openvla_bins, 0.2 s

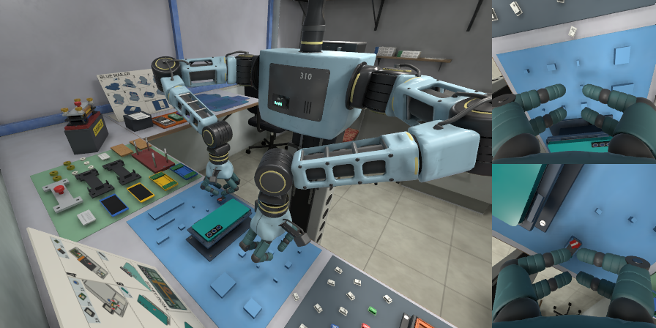R -84 101 764, 0 85 53, -99 -7 10, 6, tips 18 -11 109, 19 11 109, -19 11 109, -19 -11 109. L 54 202 519, 0 85 52, -79 32 -52, 19, tips 19 18 110, 19 -18 109, -19 -18 109, -19 18 109. Base. Camera 506, 0 -86 -52

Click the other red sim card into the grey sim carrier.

125 129 127 127 98 110 13 128 128 128 128 128 128 128 128 128 128 128 128 128 128 128 128 128 128 43 128 128 128 128 128 128 128 128 128 128 128 128 128 128 128
